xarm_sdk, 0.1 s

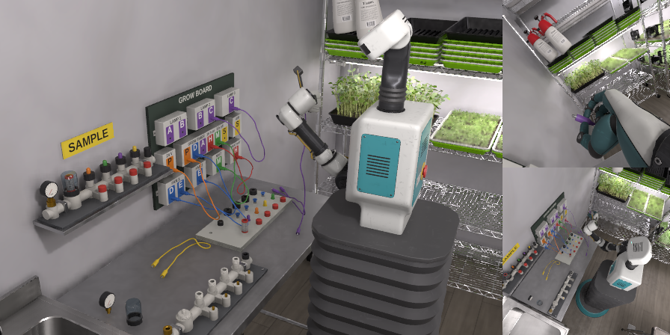R 419 -490 413, 74 -55 -39, -60 -80 1, 1, tips 20 34 106, 21 56 108, 6 45 62, -10 44 56, -22 42 51. Base. Camera -262 1279 975, 41 -82 -40, -90 -44 0
arm.set_servo_cartesian([418.6, -490.3, 413.4, 179.0, -67.1, -35.6])
arm.set_gripper_position(9)
arm.move_thumb(19.6, 34.3, 106.0)
arm.move_index(21.4, 55.7, 108.4)
arm.move_middle(6.4, 45.0, 62.2)
arm.move_ring(-10.1, 43.6, 55.8)
arm.move_little(-21.9, 42.3, 50.8)
base.move(0.0, 0.0, 0.0)

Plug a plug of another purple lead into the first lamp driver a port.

arm.set_servo_cartesian([411.1, -505.7, 447.7, 179.5, -71.9, -38.8])
arm.set_gripper_position(2)
arm.move_thumb(21.4, 46.5, 99.4)
arm.move_index(20.8, 43.8, 101.0)
arm.move_middle(6.4, 45.4, 61.3)
arm.move_ring(-10.2, 43.7, 55.6)
arm.move_little(-21.6, 41.7, 50.9)
